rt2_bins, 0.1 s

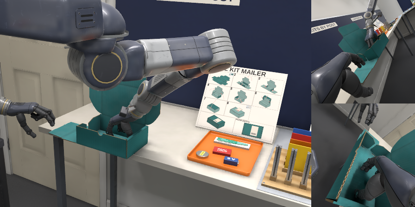R 426 -48 817, 4 0 -100, 11 99 0, 58, tips 15 10 125, 24 82 125, 6 86 125, -10 40 66, -21 39 59. L 340 237 835, 28 -50 -82, -48 67 -57, 67, tips 15 -6 125, 24 -88 126, 7 -88 126, -10 -40 66, -22 -39 59. Base. Camera -469 -616 1344, 85 41 -33, 45 -89 5

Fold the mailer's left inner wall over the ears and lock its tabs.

0 128 128 128 128 128 128 82 129 128 128 128 128 128 128 128 128 128 128 128 128 128 128 128 137 124 127 125 126 59 128 128 128 128 128 128 128 128 128 128 128 128 128 128 128 128 128 128
